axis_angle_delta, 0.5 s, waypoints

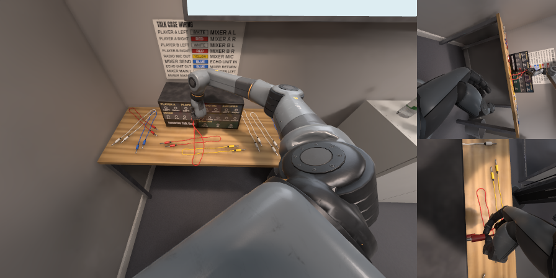R 646 -283 964, 60 24 -76, -76 -12 -64, 0, tips 14 38 107, 24 53 111, 6 44 66, -13 42 59. L 84 146 786, 21 -96 19, -87 -9 49, 24, tips 16 -27 124, 25 -67 125, 6 -67 125, -14 -67 121. Base. Head -32 52. Camera 111 -39 1489, 52 -33 -79, -54 -84 0

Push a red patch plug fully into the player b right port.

right position: 1.2 -0.9 0.0; rotation: -0.32 -0.87 -0.37 0.4; thumb: 0.5 0.8 -0.4; index: -0.1 -1.1 -0.8; middle: 0.0 0.0 0.0; ring: 0.0 0.0 0.0
left position: 0.1 -0.1 0.0; rotation: 0.46 0.89 0.00 0.1; gripper: 2.4; index: 0.0 0.0 0.0; middle: 0.0 0.0 0.0; ring: 0.0 0.0 0.0
base: 0.0 0.0 0.0
